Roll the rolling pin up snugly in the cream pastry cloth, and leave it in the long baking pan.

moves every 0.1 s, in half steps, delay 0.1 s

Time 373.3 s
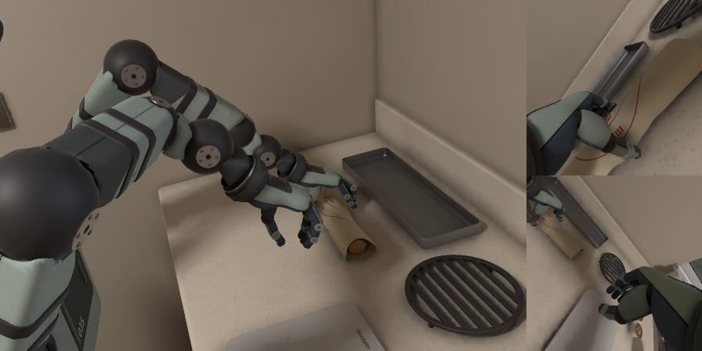C528 R498605401500600500598500519020t513523604i518555605m503555605r490556602e449543336 L519642473517599503403517482071t512502605i517420607m504418605r490418602e438550454

Lt500489500m500511500r500511500
Lt500489500i500504499m500511500r500511500
Lt500490500i500507499m500511500r500511500
Lt500490500i500510500m500511500r500511500
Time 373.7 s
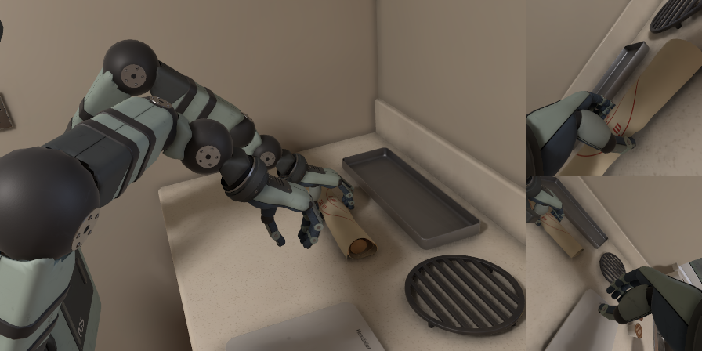C528 R498605401500600500598500519020t513523604i518555605m503555605r490556602e449543336 L519642472517599503403517482049t512490605i517426606m504432605r490431602e438550454

Lt500490500i500510500m500505500r500505500
Lt500502499i500511500m500501499r500506500
L498500499t500500499i500503500m500503499r500502499
Lt501488498i500506499m500507499r500503499
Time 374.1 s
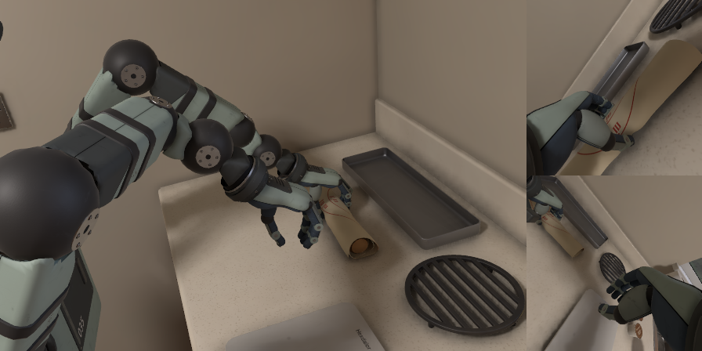C528 R498605401500600500598500519020t513523604i518555605m503555605r490556602e449543336 L519642472517598503403517483041t512491605i517437606m504437606r489439603e438550454

Lt502476496i500511497m500509498r500504499
Lt503468492i500515496m500511497
L498490499i500515496
L498476499
